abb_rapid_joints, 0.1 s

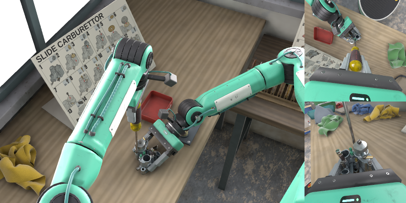R joints 73 52 -92 113 -80 20 -28, 561 -60 20, 26 85 -46, 96 -29 -1, 75. L joints 108 10 -85 82 105 -101 -86, 575 -44 254, 3 1 -100, -35 94 0, 31. Torso joints 504. Base. Camera 139 433 1053, 40 -51 -76, -79 -61 -1
T_ROB_R: MoveAbsJ [72.8,51.6,-91.5,113.3,-80.3,20.5,-28.4], vmax, fine, tool0;
T_ROB_R: g_MoveTo 74.9;
T_ROB_L: MoveAbsJ [108.5,9.9,-84.9,81.6,105.0,-100.7,-85.8], vmax, fine, tool0;
T_ROB_L: g_MoveTo 30.7;
Set_torso [504.0];
Set_base [0.0,0.0,0.0];

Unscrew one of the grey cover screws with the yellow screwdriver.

T_ROB_R: MoveAbsJ [73.0,51.6,-91.7,113.4,-80.7,20.4,-28.1], vmax, fine, tool0;
T_ROB_R: g_MoveTo 65.4;
T_ROB_L: MoveAbsJ [110.3,9.4,-87.4,80.9,107.0,-100.0,-59.5], vmax, fine, tool0;
T_ROB_L: g_MoveTo 0.0;
Set_base [-0.1,0.2,0.0];
